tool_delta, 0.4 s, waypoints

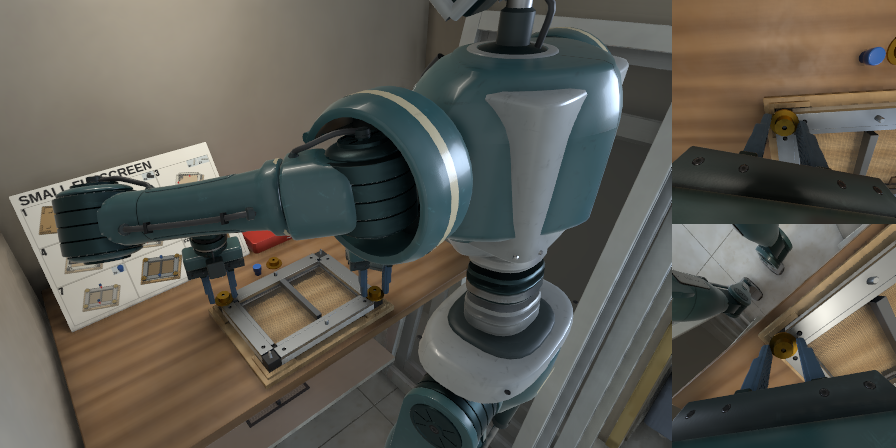R 57 601 680, 0 100 0, -98 0 -19, 35. L -263 603 678, 0 100 0, 93 0 36, 35. Base. Camera 1479, -2 54 84, 100 4 0

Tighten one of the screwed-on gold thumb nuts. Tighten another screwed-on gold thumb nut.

R500500498500500449500 L500501496500500450500 B500500500
